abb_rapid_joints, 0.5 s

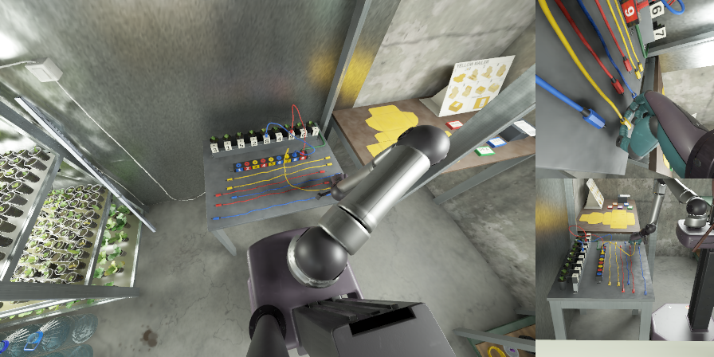R joints 61 70 16 112 1 -48 -67, 391 -344 0, -6 -54 -84, 99 -12 0, 3, tips 17 33 106, 18 59 108, 7 43 74, -10 40 66, -21 39 59. Torso joints 744. Base. Head -12 58. Camera 9 137 855, 52 -11 -85, -21 -98 0
MoveAbsJ [60.7,69.6,15.5,112.1,1.0,-47.7,-66.5], vmax, fine, tool0;
g_MoveTo 3.2;
Set_thumb [17.2,33.2,106.0];
Set_index [18.2,59.4,107.7];
Set_middle [6.6,43.4,74.0];
Set_ring [-9.7,40.5,66.1];
Set_little [-21.0,39.0,59.4];
Set_torso [743.9];
Set_base [0.0,0.0,0.0];
Set_head [-12.4,58.0];

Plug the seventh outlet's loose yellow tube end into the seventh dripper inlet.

MoveAbsJ [60.6,67.2,15.5,113.6,1.6,-46.7,-66.4], vmax, fine, tool0;
g_MoveTo 0.0;
Set_thumb [17.8,37.4,105.2];
Set_index [19.3,54.5,106.2];
Set_middle [6.6,43.5,68.9];
Set_ring [-9.6,40.4,61.0];
Set_little [-20.3,39.6,54.8];
Set_base [-0.1,0.0,0.0];
